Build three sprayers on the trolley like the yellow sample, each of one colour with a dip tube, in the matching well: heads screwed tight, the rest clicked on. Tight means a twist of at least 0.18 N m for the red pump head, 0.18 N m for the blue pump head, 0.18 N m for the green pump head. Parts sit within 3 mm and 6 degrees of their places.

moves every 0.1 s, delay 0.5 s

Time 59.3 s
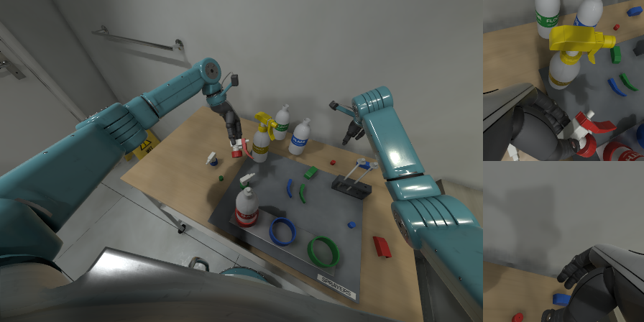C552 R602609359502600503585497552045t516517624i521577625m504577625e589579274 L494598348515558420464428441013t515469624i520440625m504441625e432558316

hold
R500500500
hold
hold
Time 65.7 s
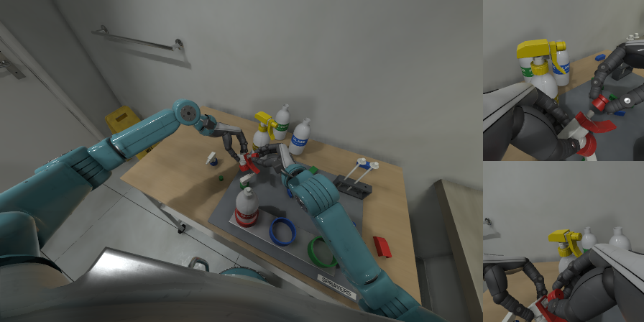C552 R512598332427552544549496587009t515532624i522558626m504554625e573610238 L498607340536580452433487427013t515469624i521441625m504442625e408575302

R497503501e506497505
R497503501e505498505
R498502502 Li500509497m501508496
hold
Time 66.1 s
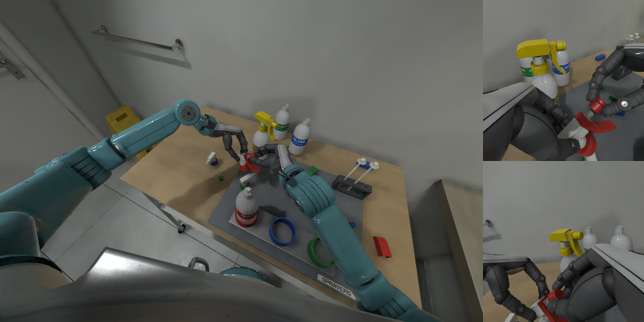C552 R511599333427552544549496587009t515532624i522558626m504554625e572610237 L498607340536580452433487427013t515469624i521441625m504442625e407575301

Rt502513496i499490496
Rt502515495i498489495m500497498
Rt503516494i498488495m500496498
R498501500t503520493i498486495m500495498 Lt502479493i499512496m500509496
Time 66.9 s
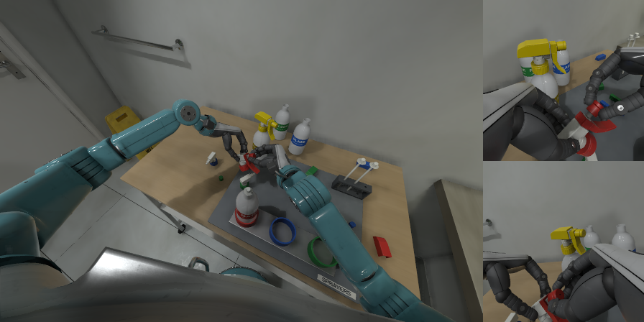C552 R509600333427552544549496587008t515533624i521558625m504554625e574609239 L498607340536580452433487427013t515469624i521440625m504442625e407575301

R493507503e499499504
R493506503e501498506
hold
R499501500
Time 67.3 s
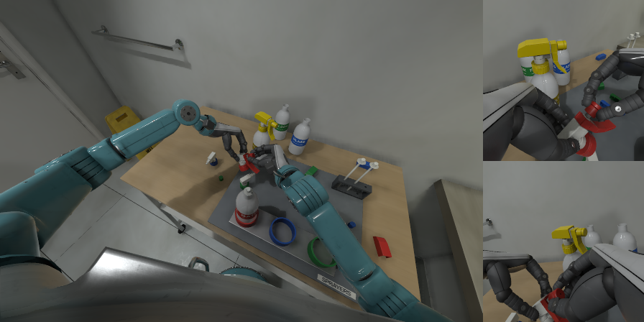C552 R508601334427552545549495587008t515534624i521558625m504554625e573609239 L498608340536580452433487427013t515469624i521440625m503442625e407575301

R505496497
R508494495
hold
R502498499t503518494i497487495
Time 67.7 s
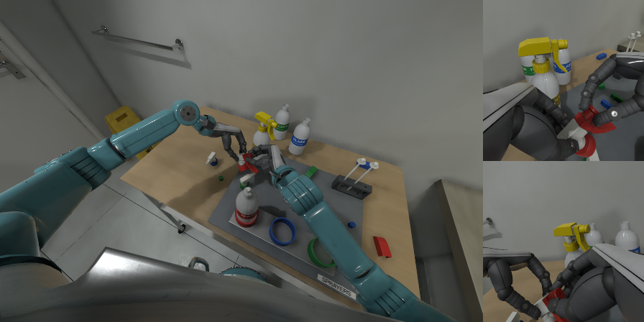C552 R507602335427552545550495587007t515533624i523557625m505554625e573609241 L498608341536580452433486427012t514468624i520441625m503442625e407575301

Rt503520492i497485494
hold
Rt503516494i499487495m500495497 Lt502479493i500512496
Rt501506498i500495498m500498499 Lt501481493i500511496
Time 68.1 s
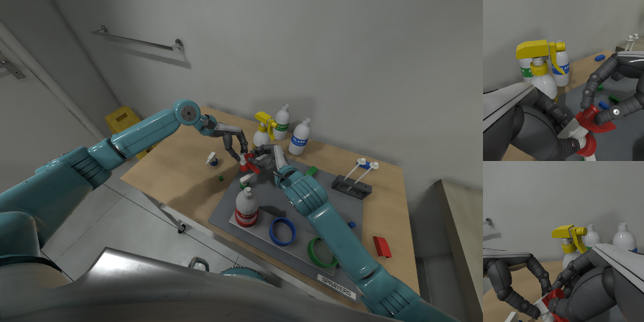C552 R509601333427552544549496587008t515533624i523557625m505554625e575609240 L499607340536580452433487427012t516468624i520440625m503442625e408575302

Rt500499500i501500500m500501500 Lt501482494
R502498499t500499500i501501500 Lm501508496
R503497499t500498500i500501500m500502500 Li500510496
R508494496t500498500i500502500m500502500 L499497500501502500500t501483494
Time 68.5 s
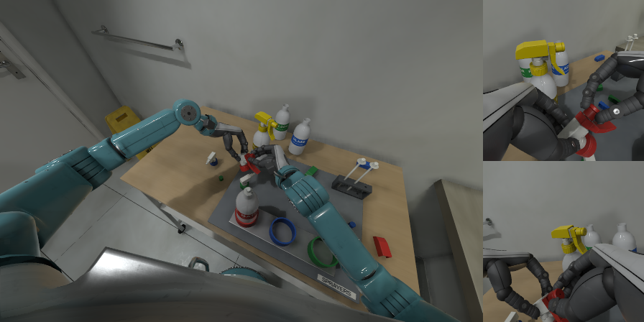C552 R509601333427552544549496587008t515533624i520558626m504554625e575608240 L499607340536580452432487427012t516468624i520440625m503442625e408575302

R512490493t500496500i500505499m500506499 L500491499502505500500
R516486490500498498500t501490500i500510499m500514499 L501481497505509500500
R517483489500496495500t501486501i500514500m500516500 L502473496506513499500i499509497
R517484490500493491500t500483500i500517500m500518500 L502467495508516499500t501483495
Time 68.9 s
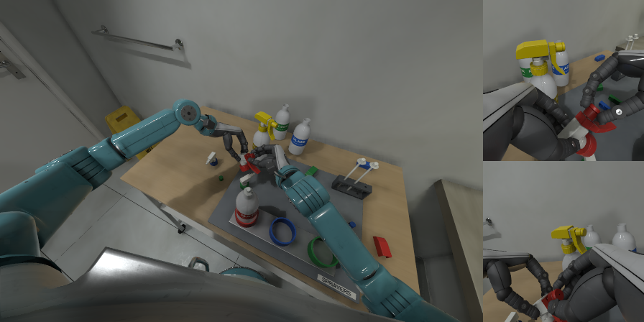C552 R509600333427552544549496587012t515531624i522560626m504556626e575608240 L499607340536580452433487427013t516468624i521440625m504442625e408575302

R515488491500490488500t500482500i500518500m500519500 L502465495508517499500e505483512
R517492491500488487500t500481500i500518500m500520500e536477511 L502464495508517499500
R519496490500488486500t500482500i500517500m500519500e538475507 L502464495508517499500
R520498489500487485500t500490500m500512500 L502464494509517499500
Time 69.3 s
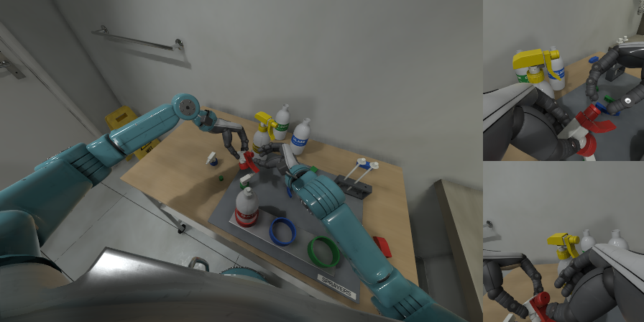C552 R514596330427553543548494588026t515525624i521567625m504565625e580607239 L498602339532582453426490433013t516469624i521441625m504442625e408574303

R520499489500487485500 L502465494509518499500
R518498489500488487500 L502465494508518499500
R515499488499488489500 L502465493508517499500
R506500485498489496500 L502470489509517499500
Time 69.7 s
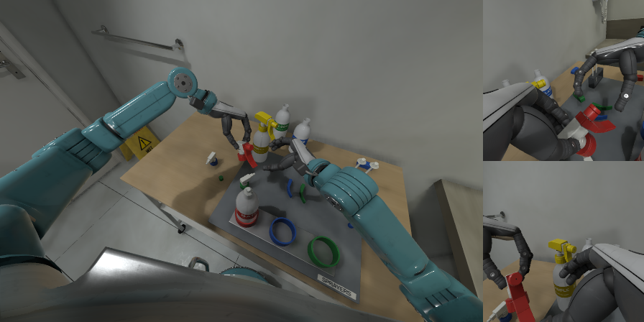C552 R521592326432565533534488593071t515503625i521589625m504589625e592601243 L499588337522587456412499452013t516469624i521440625m504442625e410567307

R496500482497491504500 L502476484509517499500
R486501479496492511500 L503486476508517500500
R481502478495493515500 L505493470508517500500
R481506480494493517500 L505498465508517499500
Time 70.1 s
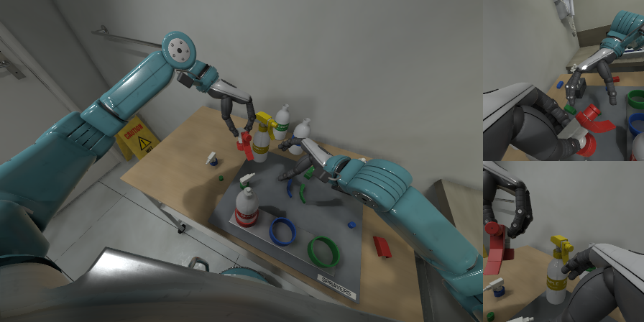C552 R529591320441578522514483598086t515496624i522597625m504597625e606590244 L499573335514592463403505476013t516469624i521440625m504442625e414560311

R484510482494493517500 L505499464508517499500
R490518487494492517500 L504500464509517499500
R495527491494492517500 L505501465508518499500
R499531495495493516500 L505505468508517499500
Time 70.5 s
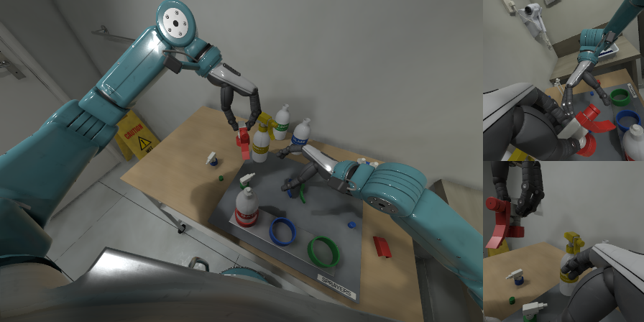C552 R527592312433574511502487599086t515496624i522597625m504597625e611587240 L500565328507596473400507501013t516469624i521440625m504442625e418556314

R501533497495493516500 L504510472508516499500
R500531498495494514500e496506496 L502516477507515499500
R495529498496496512500e484519493 L502521482507515499500e503508498
R484522495497497508500e480521495 L502521487506513500500
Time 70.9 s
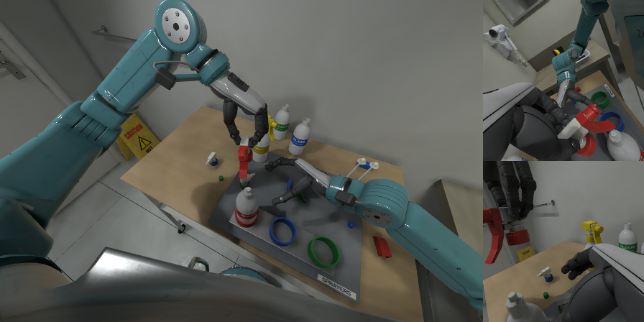C552 R520596305417556497493495600086t515496624i522597625m504597625e612589233 L502565313503599485404507526013t516469624i521440625m504442625e419557314

R476516494499498504500e483516501 L501515491504509500500
R472512494e485512505 L500508495502505500500
R472510495e486510506
R478507496500500500500e489507505 Lt500483494m500507497
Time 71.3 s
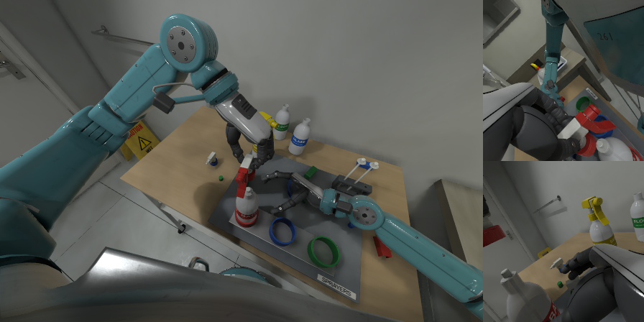C552 R519609303408536486485499599086t515496624i522597625m504597625e613588230 L503570303502600495413504548013t516469624i521440625m504442625e422559314

R485505497e493505504
R492503498
hold
L500500500
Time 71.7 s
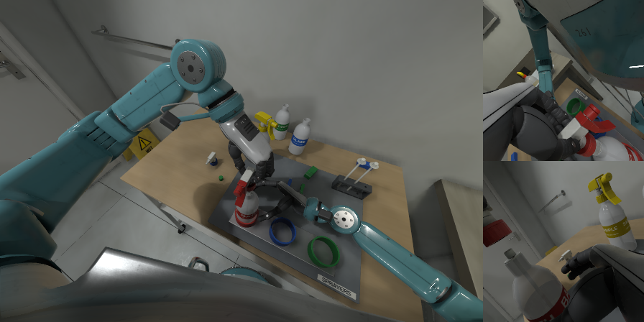C552 R510615301406531483482500598086t515496624i522597625m504597625e605595229 L503575299502600501419501558013t516469624i521440625m504442625e423562314

hold
hold
L496508503494500495500
L492515506489500489500
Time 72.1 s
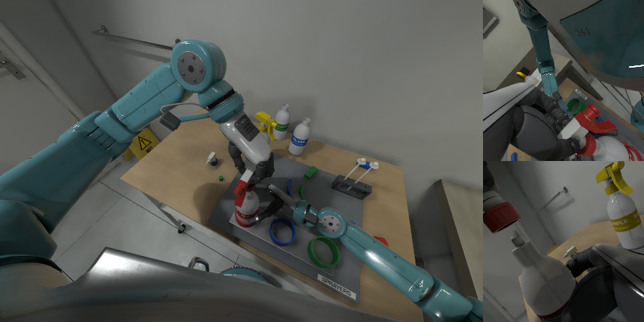C552 R504617300406531483482500598086t515496624i522597625m504597625e602598231 L503575300502600501419501558013t515469624i521440625m504442625e423562313

L489516507487500485500
L488511507490500484500
L492509505493500488500
L496507502496500493500
L500505500
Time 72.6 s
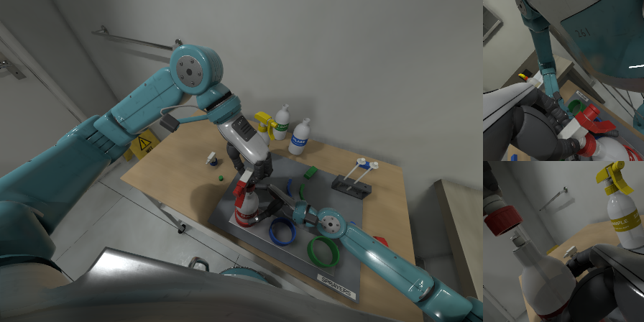C552 R504617300406531483482500598086t515496624i522597625m504597625e602598231 L502577300507600495419508558013t515469624i521440625m504442625e421563313

L503502499
L505501497
L505500497501500502500
L507499496505500508500
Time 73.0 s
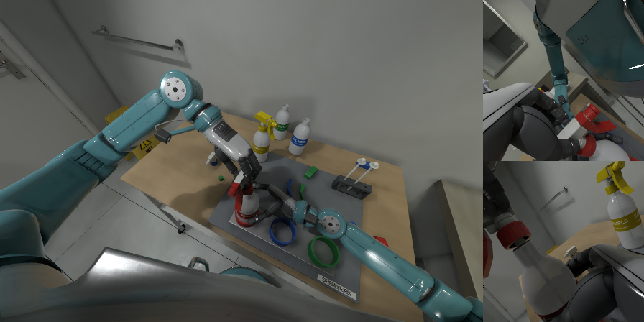C552 R504617300406531483482500598086t515496624i522597625m504597625e602598231 L499582302525595482423531555013t515469624i521440625m504442625e411573304

L509500495508500513500
L510501494509500516500
L509502495508500515500
L506502497506500511500
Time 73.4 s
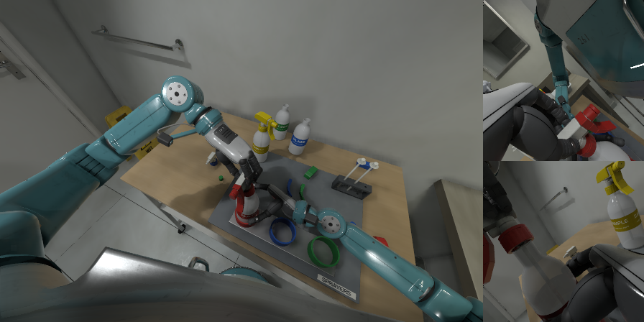C552 R504617300406531483482500598086t515496624i522597625m504597625e602598231 L501583301526595482423532555013t515469624i521440625m504442625e411575303

L502503499504500507500
L500503500
L499504500
hold
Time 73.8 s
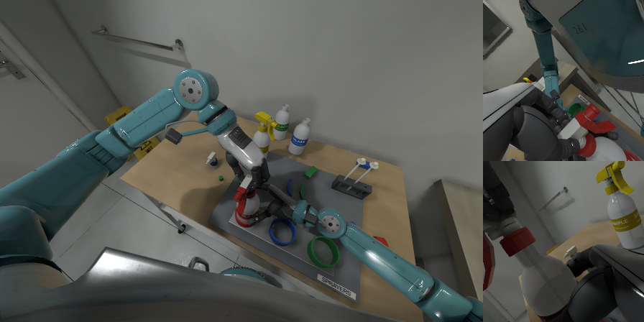C552 R504617300406531483482500598086t515496624i522597625m504597625e602598231 L503583300508599492419511558013t515469624i521440625m504442625e418570309

L499502501
hold
hold
hold
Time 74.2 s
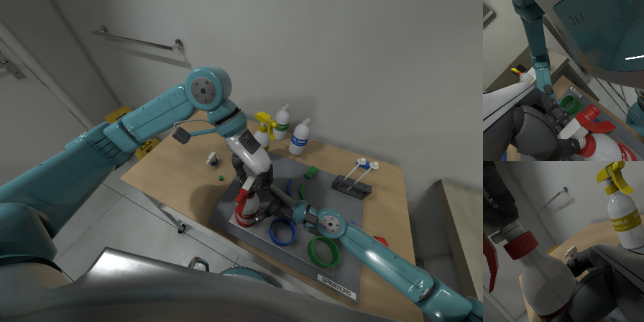C552 R504617300406531483482500598086t515496624i522597625m504597625e602598231 L504585299499600497419501558013t515469624i521440625m504442625e423567312

L500500500
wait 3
Rt500504500i500495500m500495500 L500501500t500490497i500506498m501504498
L500502500500501500500t500498500i500501500m500501500
R500500499t500504500i500495500m500495500 Lt500501500i500499500m500499500
Rt500504500i500495500m500495500 L500502501500499500500t500501500i500498500m500498500
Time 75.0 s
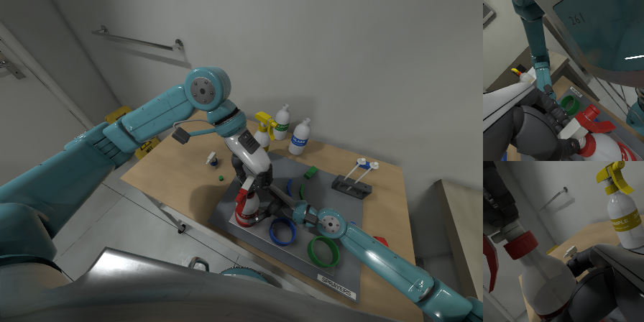C552 R504617300406531483482500598086t515496624i522597625m504597625e602598231 L504585299500600497419501558013t515469624i521440625m504442625e422567312

Rt500504500i500495500m500495500 L502501505499498498500t500501500i500498500m500497500
Rt500504500i500495500m500495500 L504501510498497496500t500502500i500497500m500497500
Rt500504500i500495500m500495500 L507500516497495493500t500507500i500493500m500491500
Rt500504500i500495500m500495500 L509499521496494491500t500506500
Rt500504500i500495500m500495500 L508499520497494492500t500503500
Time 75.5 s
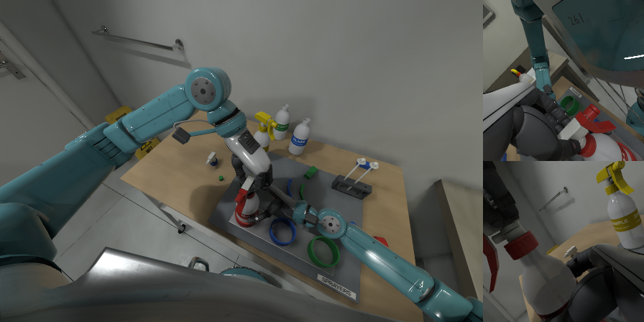C552 R504617300406531483482500598077t515500625i521592625m504592625e602598231 L504585299500600497419501559016t516471624i521439625m504441625e422567312

Rt500499500i500499500m500495500 L506500515498496494500
Rt500501500i500499500m500499500 L503500508499498496500
Rt500508500i500495500m500499500
Rt501517499i499490499m500497499
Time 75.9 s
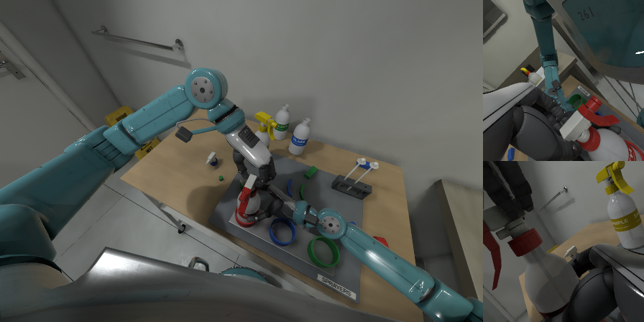C552 R504617300406531483482500598066t515505625i521586625m504586625e602598231 L506585304507600494416509554025t515474624i521434625m504435625e421568311

Rt501520499i499488499m500494499
hold
Rt501520498i500486499m500492499 L503500498t500495500i500504500m500505500
L508500494
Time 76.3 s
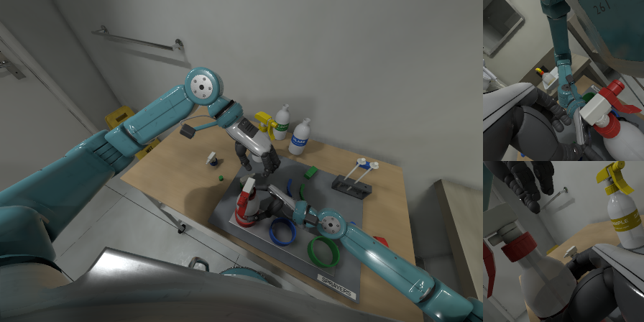C552 R504617300406531483482500598064t515505624i521584625m504583625e602598231 L509585309515598491415518549030t515476624i521431625m504431625e421571309

L513500487t500495500i500504500m500505500
L514500480t500496500i500504500m500505500
L510500475t500496500i500504500m500505500
L504501472t499496500i500504500m500505500
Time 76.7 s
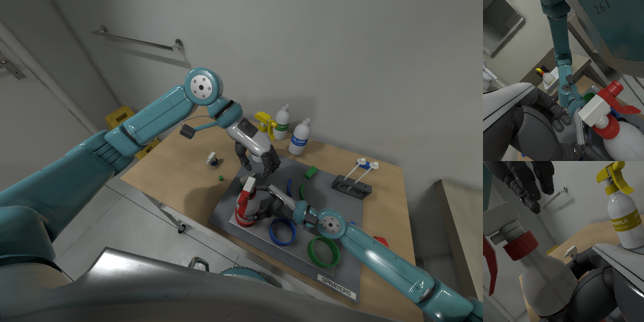C552 R504617300406531483482500598061t515508624i521583625m504583625e602598231 L509585309515598491415517549030t515476624i521431625m504431625e421571309

L495501471t499496500i500504500m500505500
L486501470t500496500i500504500m500505500
L476501474t502496500i500504500m500505500
L467501482t503496500i500505500m500505500
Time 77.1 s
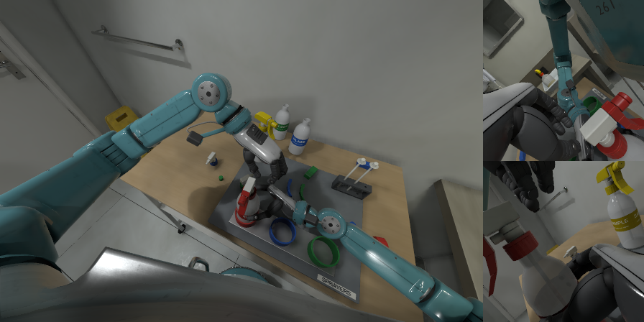C552 R504617300406531483482500598060t515508624i522582625m504583625e602598231 L514585303515598492415517549018t516470624i521437625m504437625e424571310

L463502495t503498501i500505500m500505500
L464501508t501497501i500505500
L470500520t501497500i500505500
L478500530t500499500i500501500m500501500
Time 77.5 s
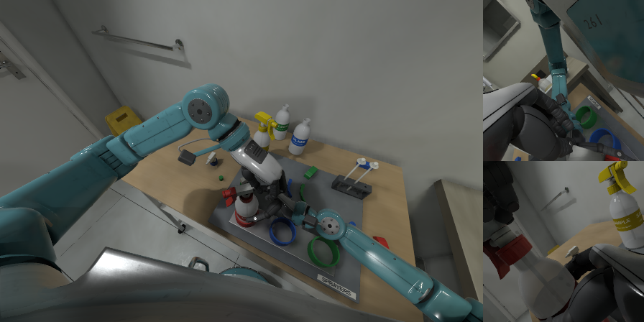C552 R503617299406531483482500598061t515506624i522581626m505582625e602598231 L511585291515598492415517549006t512464624i521441625m504444625e422573308

L490501535t501494498i500505498m500503499
L502501536t501488496i499508497m501504498
L515500532t502482493i499512495m501506497
L525500526t501490496i499507497m500503498
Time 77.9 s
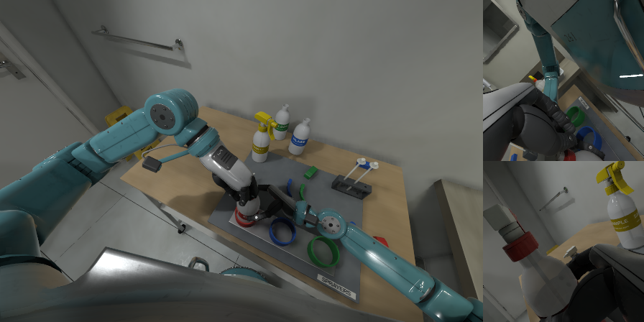C552 R504617300406531483482500598060t515507624i522582626m504583625e602598231 L496585291516598492415518549000t515460625i521447625m504449625e408573303

L532500516t501498499i500502499m500499500
L536501504t501499499i500501499m500499500
L535500491
L530500479t500498499
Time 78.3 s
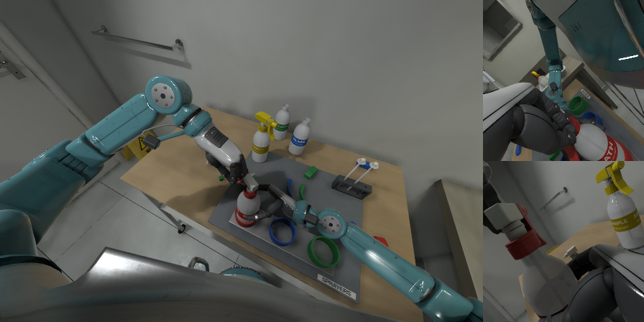C552 R504617300406531483482500598060t516507624i521582626m504582625e602598231 L494585305516598491415518549000t515458624i521449625m504451625e405571302

L520500470i500501500m500501500
L509501465
L497501465
L484501467e482502494
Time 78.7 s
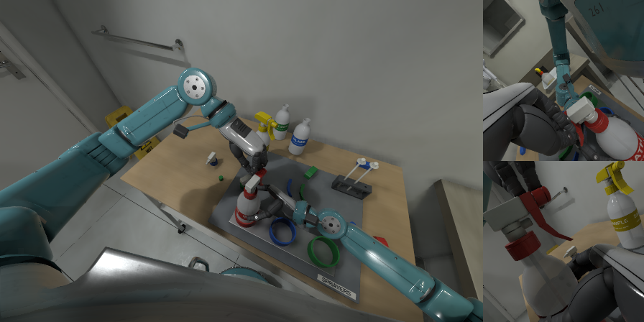C552 R504617300406531483482500598060t516507624i522582626m504582625e602598231 L507585309515598491415517549000t515458624i521449625m504451625e418571308

L474500475
L466501485
L465501498
L465501510
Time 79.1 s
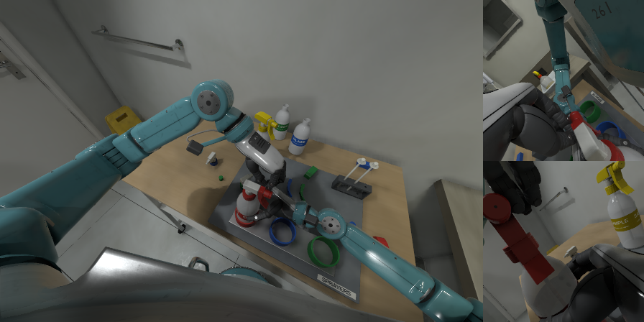C552 R504617299406531483482500598060t515507624i522582626m504583625e602598231 L514585297515599492415517549000t515459624i521448625m504451625e424573309

L471501521
R500500500 L480501531
L493500535t501497500i499503499m500502500
L505500536m500501500
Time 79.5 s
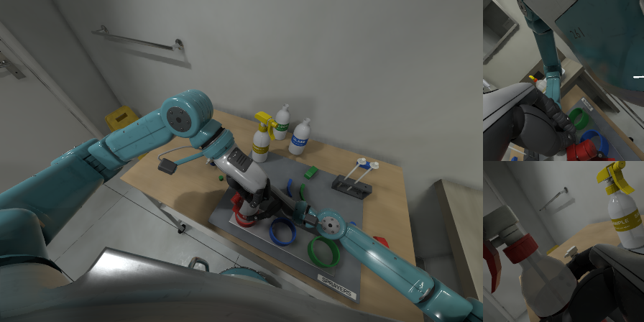C552 R504617299406531483482500598060t515507624i522582626m504582625e602598231 L502585288515598492415517549000t514458623i521448625m504451625e414573306

Rt498520498 L517500532
L527501525m500500499
L534500513
L537500501i500503499
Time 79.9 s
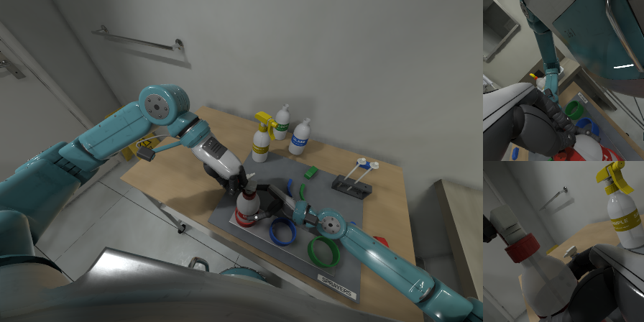C552 R504617300406531483482500598060t516507624i522582626m504582625e602598231 L492586298515598491415518549000t515458623i521448625m504450625e403571301

L534500489
L528500478i500502499
L518501469
L507501464t500497499
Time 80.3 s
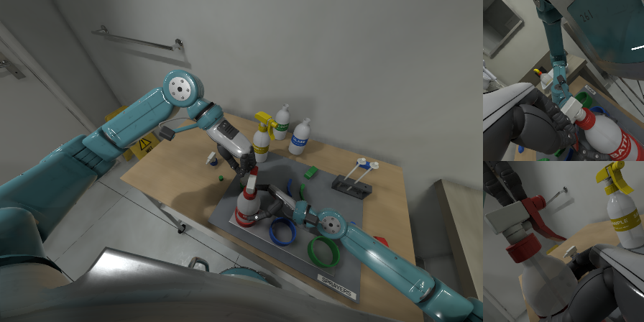C552 R504617300406531483482500598060t515507624i522582626m504582625e602598231 L500586310515598491415518549000t515458624i521448625m504451625e411571306

L494501464
L482500468
L476500476
L476501487t501498499
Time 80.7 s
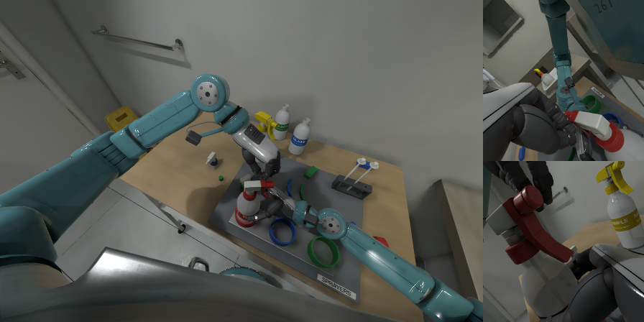C552 R504617299406531483482500598060t515507624i522581625m504582625e602598231 L513586304515599491415517549000t515458624i521448625m504450625e423571309

L484499494
L493495498
L500490502500499501500t501492497i500507498m500503499
L503486505500497502500t501498499i500503499m500501499
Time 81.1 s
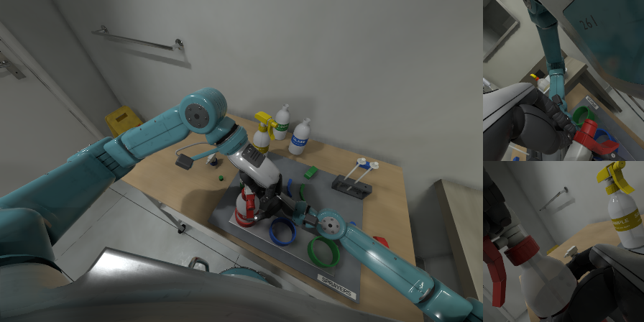C552 R504617299406531483482500598060t515507624i522582626m504582625e602598231 L509586290515599492415517549000t514458624i521448625m504450625e420574308

L502487509501494504500
L500491515503490506500m500501500
L499495518503488507500
L499497519503487508500m500501500
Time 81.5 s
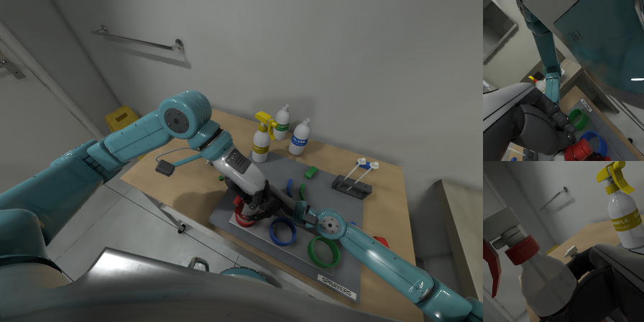C552 R504617300406531483482500598060t515507624i522582626m504582625e602598231 L504585288515598492414517549000t514457624i521448625m504450625e414574305

L499498517503489507500
L499498513502491505500
L499499507502495503500
L500500503501498502500
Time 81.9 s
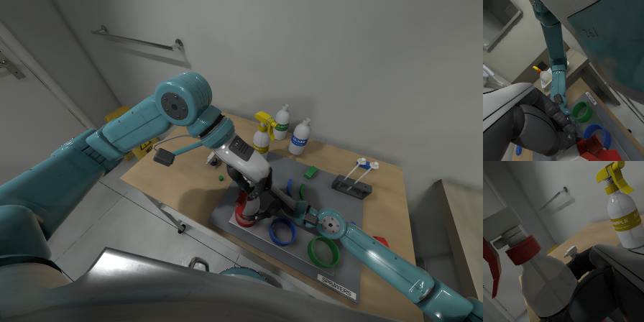C552 R504617300406531483482500598060t515507624i522582626m504582625e602598231 L504580292509599496409510540000t515458624i521448625m504450625e416569309

hold
hold
hold
L500500500500503500500t500499500i500499500m500498500
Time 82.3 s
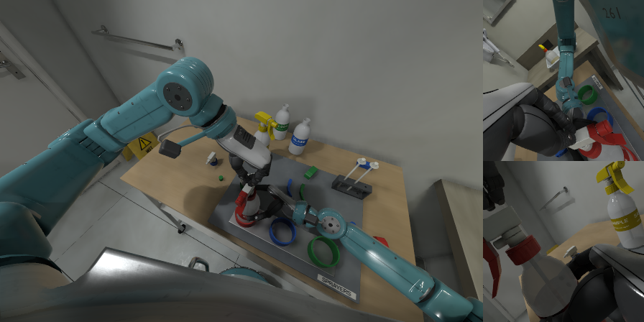C552 R504617300406531483482500598060t515507624i522582626m504582625e602598231 L503579299501600499403501526000t515458624i521448625m504451625e417564311

L500501499500507500500t500507501i500492501m500491501
L501502499500512500500t500516501i501484501m500482501
L502503499500515500500t500518500i500483500m500486499
L502503499500516500500m500487500
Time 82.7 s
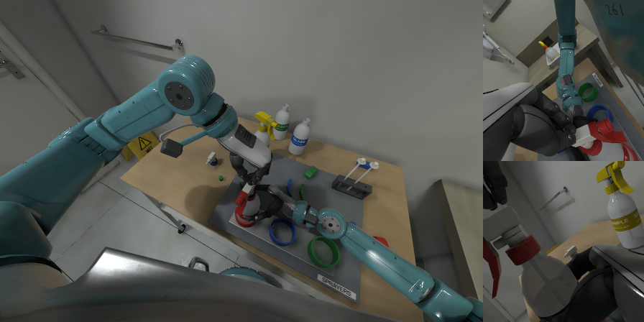C552 R504617300406531483482500598060t515507624i522582626m504582625e602598231 L503579299500600500403500525000t515458624i521448625m504451625e418564311

L501503499501514500500
L501502500501510500500
L500502500500505500500t501501501
L500502500
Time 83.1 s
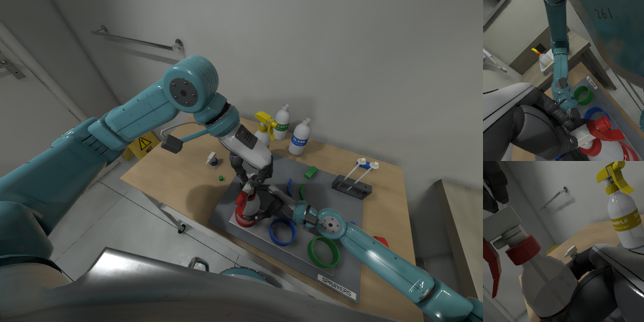C552 R504617300406531483482500598060t515507624i522582626m504582625e602598231 L503580299500600500407500537014t515467625i522438626m504439626e419564312

L500504500
L500507500
L500510500
L500510500
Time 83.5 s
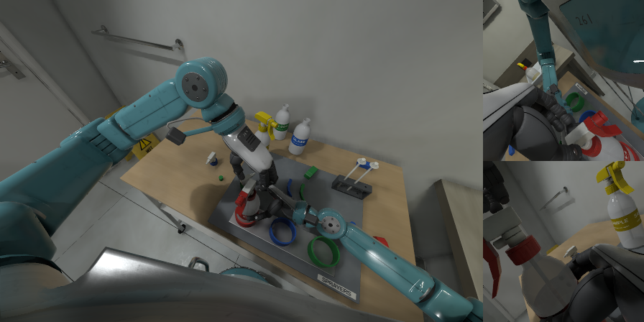C552 R504617300406531483482500598060t515507624i522582626m504582625e602598231 L504581299500600501415499553032t515477624i521430625m504430625e422565312

L500508500
L500504500
hold
hold
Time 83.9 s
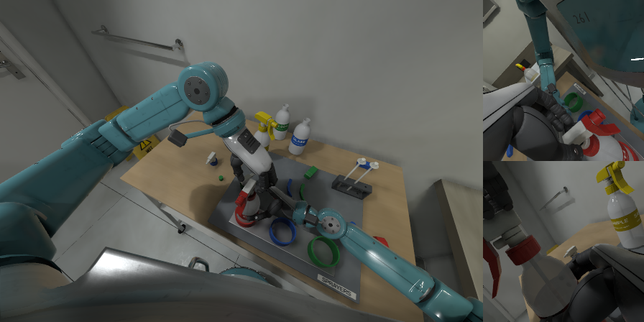C552 R504617300406531483482500598060t515507624i522582626m504582625e602598231 L504583299500600501415500553032t515477625i521430625m504430625e422566312

Rt500524498i499486498m501492499 Lt500496500i500503500m500503500
Rt501531496i498482497m501490499 Lt500493500i500505500m500505500
Ri499481497 Lm500505500
Rt501532495i499480496m501489498 Lt500494500i500505500m500505500
